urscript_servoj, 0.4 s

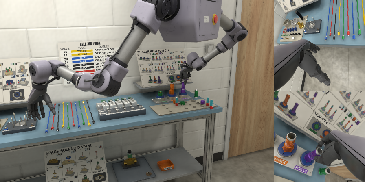R joints -49 61 107 -3 -41 94, 293 -552 986, 1 0 -100, 78 -62 1, 10, tips 13 29 124, 22 64 126, 5 43 71, -11 40 63, -27 38 56. L joints 17 27 85 26 -87 3, 492 450 1021, -37 -5 -93, -93 -7 37, 96, tips 15 12 123, 26 -105 124, 5 -106 125, -16 -106 122, -40 -102 103. Torso joints 662. Base. Camera -441 945 1402, 60 -75 -28, -79 -62 -3
servoj([-0.8501, 1.0660, 1.8632, -0.0591, -0.7119, 1.6466]) # right
rq_move(230) # right
set_thumb([0.013, 0.029, 0.124]) # right
set_index([0.022, 0.064, 0.126]) # right
set_middle([0.005, 0.043, 0.071]) # right
set_ring([-0.011, 0.040, 0.063]) # right
set_little([-0.027, 0.038, 0.056]) # right
servoj([0.3046, 0.4679, 1.4772, 0.4614, -1.5229, 0.0454]) # left
rq_move(0) # left
set_thumb([0.015, 0.012, 0.123]) # left
set_index([0.026, -0.105, 0.124]) # left
set_middle([0.005, -0.106, 0.125]) # left
set_ring([-0.016, -0.106, 0.122]) # left
set_little([-0.040, -0.102, 0.103]) # left
set_torso([0.662])
set_base([0.000, 0.000, 0.0000])

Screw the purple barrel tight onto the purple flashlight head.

servoj([-0.4397, 0.6694, 1.8786, -0.0345, -1.4718, 1.7618]) # right
rq_move(255) # right
set_thumb([0.017, 0.040, 0.121]) # right
set_index([0.021, 0.054, 0.122]) # right
set_middle([0.005, 0.043, 0.067]) # right
set_ring([-0.011, 0.040, 0.059]) # right
set_little([-0.027, 0.038, 0.054]) # right
servoj([0.3063, 0.4677, 1.4752, 0.4613, -1.5232, 0.0445]) # left
set_base([0.000, 0.000, 0.0002])
